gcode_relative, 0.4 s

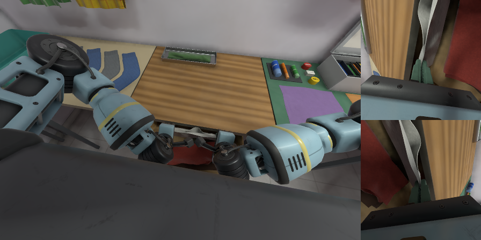R 413 -109 766, 70 -3 -72, 72 -2 70, 4. L 410 90 762, 69 1 -72, -72 1 -69, 3. Base. Head 10 60. Camera 197 11 1240, 49 9 -87, 17 -98 0

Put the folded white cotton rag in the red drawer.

T1 G91 G1 X-5.4 Y0.1 Z-14.0 A0.2 B4.0 C0.0 S5.5
T2 G91 G1 X-5.9 Y0.1 Z-12.5 A-0.4 B4.2 C0.0 S0.0
